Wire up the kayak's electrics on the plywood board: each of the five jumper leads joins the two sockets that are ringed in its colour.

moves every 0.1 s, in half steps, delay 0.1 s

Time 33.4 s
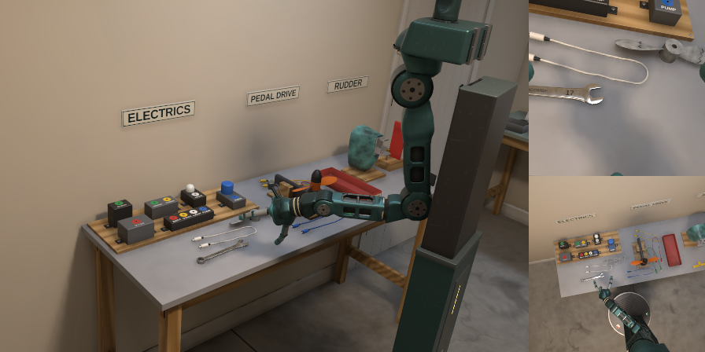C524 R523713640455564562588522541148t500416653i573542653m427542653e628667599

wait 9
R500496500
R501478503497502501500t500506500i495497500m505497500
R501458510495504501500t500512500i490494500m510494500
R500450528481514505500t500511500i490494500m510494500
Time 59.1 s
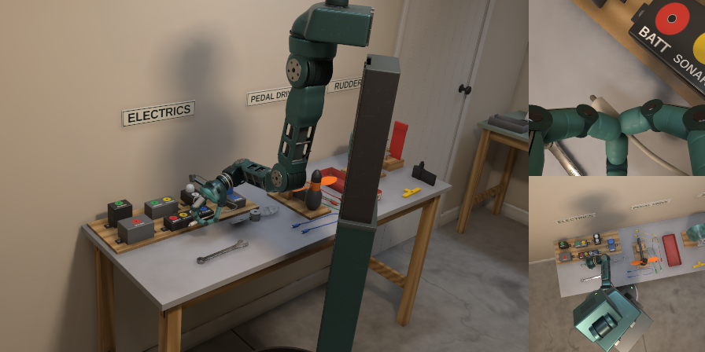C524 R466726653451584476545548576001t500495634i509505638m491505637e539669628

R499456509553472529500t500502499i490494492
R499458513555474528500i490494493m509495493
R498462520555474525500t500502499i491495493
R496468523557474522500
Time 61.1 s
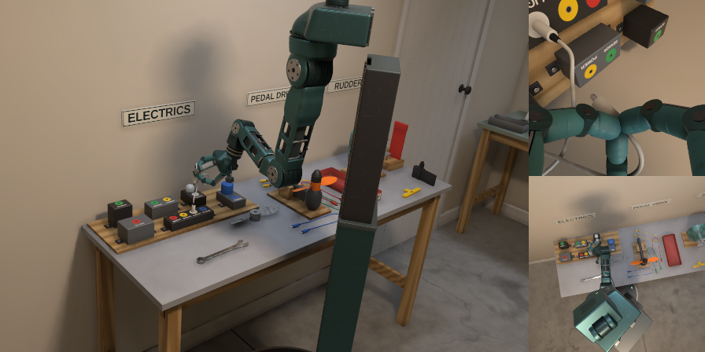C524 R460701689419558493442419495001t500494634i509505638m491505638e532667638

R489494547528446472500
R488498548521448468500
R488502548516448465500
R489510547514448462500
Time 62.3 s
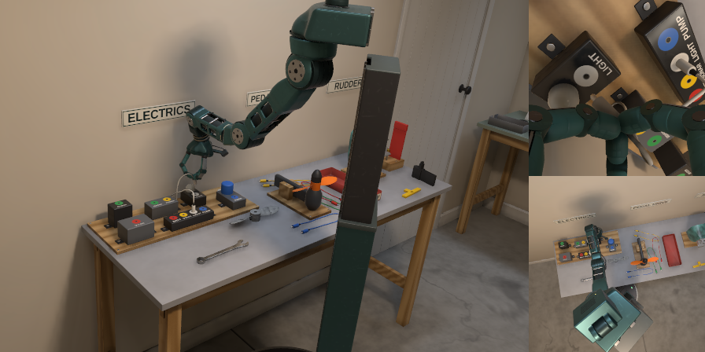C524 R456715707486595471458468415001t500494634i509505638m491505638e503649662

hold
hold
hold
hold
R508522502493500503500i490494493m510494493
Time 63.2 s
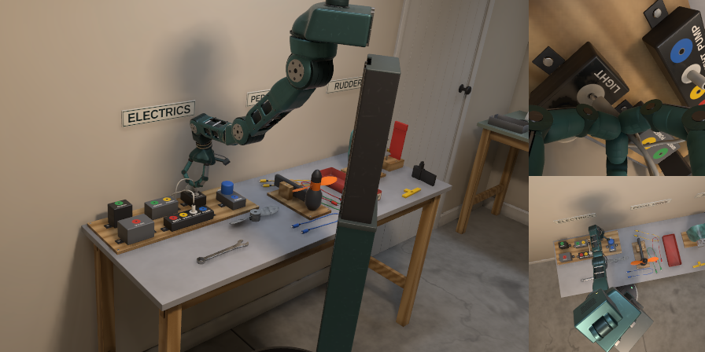C524 R458723708483592466459462417001t500494634i509505638m491505638e503647666

R490508497
R493508496
R494508499
R496510502
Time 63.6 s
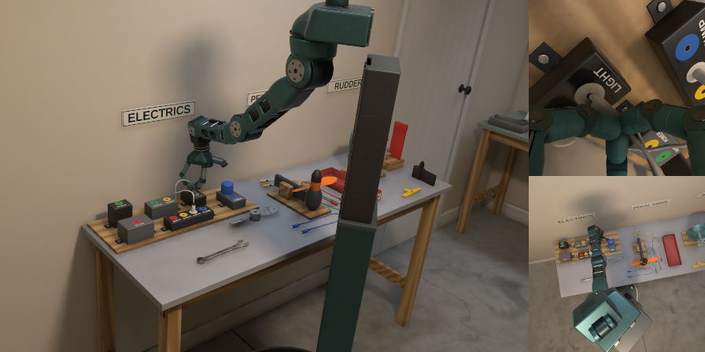C524 R456724707483592466459462417001t500495634i509505638m491505638e501645667

R501510505
R504508505508500495500
R507506509514500492500
R507504509518500490500
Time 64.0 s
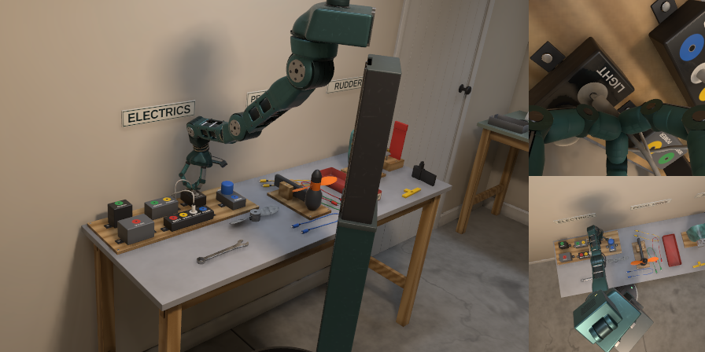C524 R456725708485594469458466416001t500495634i509505638m491505638e500644667

R507504511520500491500
R507504511520500491500
R510504511521500489500
R508504510519500488500
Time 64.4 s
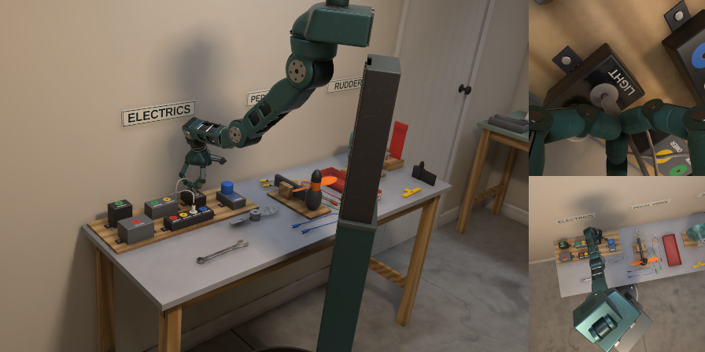C524 R457724710492598485457483412001t500495634i509505638m491505638e501648661

R508506510518500490500
R507506509520500491500
R508506507520500491500
R505506503511500493500
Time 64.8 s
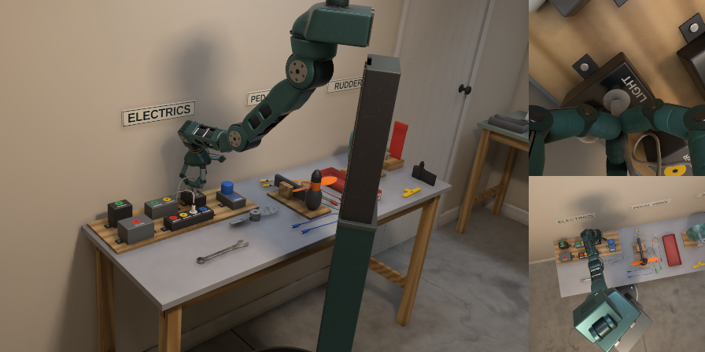C524 R458724712498600497456496410001t500494635i509505638m491505638e500649658

R503506502505500496500
hold
hold
hold
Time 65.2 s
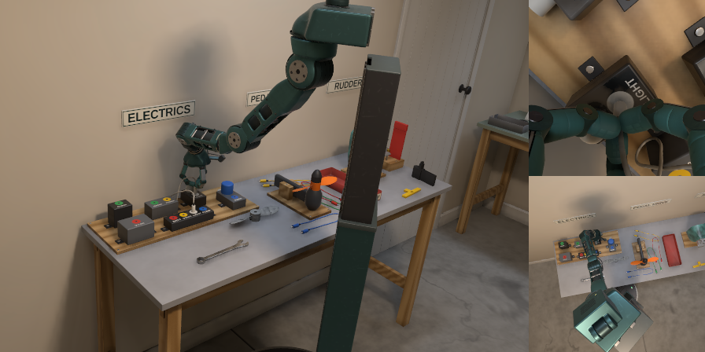C524 R458724713500600500456500410002t500494635i509505638m491505638e500650657

hold
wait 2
R504508500t500507495i484491488m515491488
R504510500t500508494i483490486m516491486
R504514500
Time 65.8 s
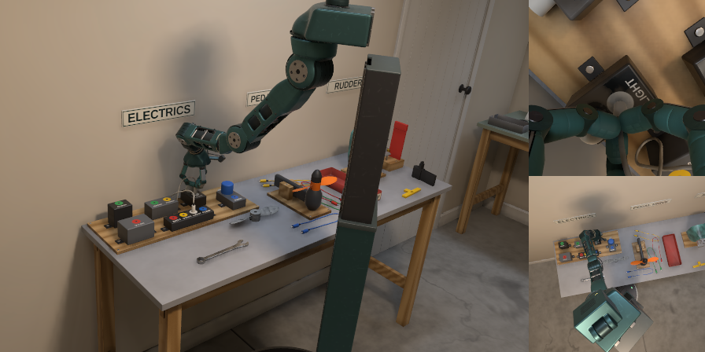C524 R458724713500600500456500410002t500494635i509505638m491505638e500650657

R504518500
R504522500
R504526500
R504528500
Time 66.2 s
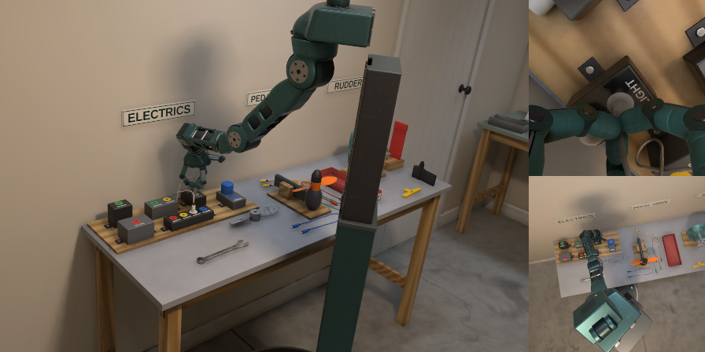C524 R458724713500600501456500410002t500494635i510506638m490506638e500649657

R504524500
R504524500
hold
hold
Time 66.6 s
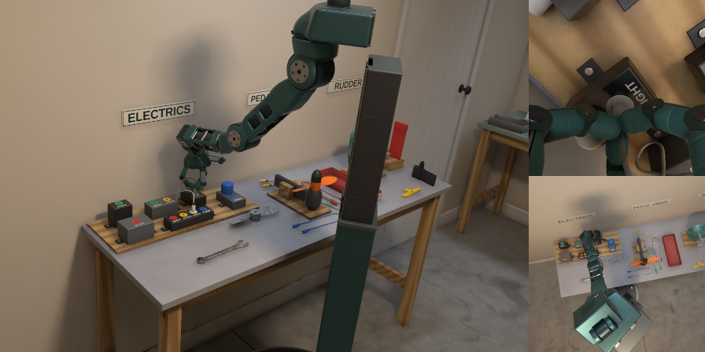C524 R458726712499600501456500410002t500494634i510506638m490506637e499649657

R502512501t500506496i485491488m515492489
R500502500500500500500t500498499i494496493m506497494
R501500498t500489502i504502498m496502498
Rt500486503i508505499m492505499
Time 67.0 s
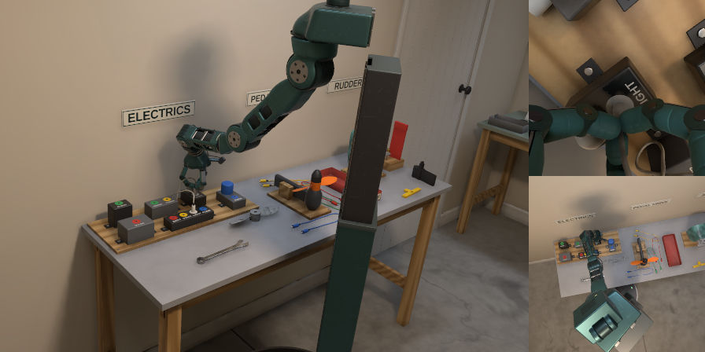C524 R458725712499600500456500410002t500494634i510506638m490505637e500650657

Rt500488502i509505500m491505500
R501496498
R500484500t500498500i502501500m498501501
R499470502
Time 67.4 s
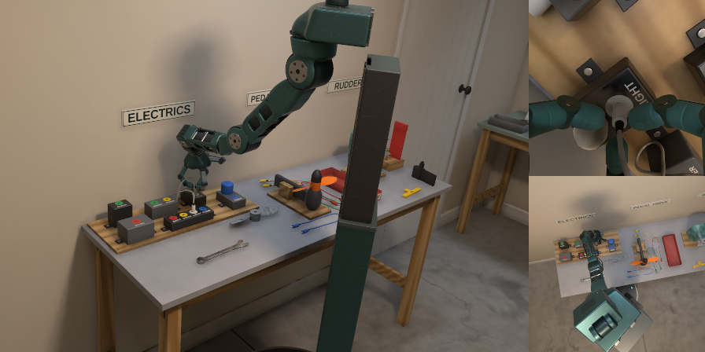C524 R458725712499600501456500410024t500480636i518510636m483510636e501651656

R500452500
R499438497502502501500
R497436493507518511500
R497442489512534523500
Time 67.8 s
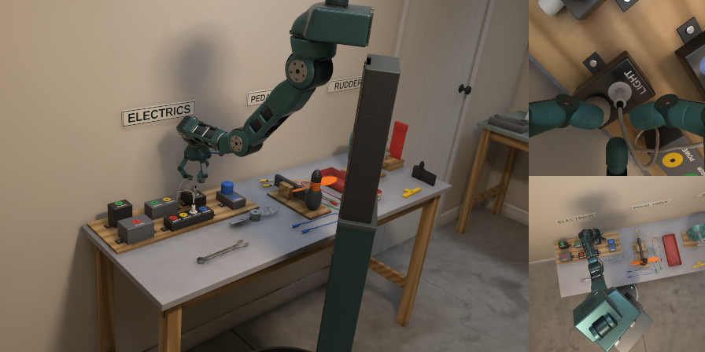C524 R458716712499600501456501410025t500479637i518510636m482510637e502652654

R498454487516542533500
R496462486515544537500
R491468483514544539500
R489470479513544540500
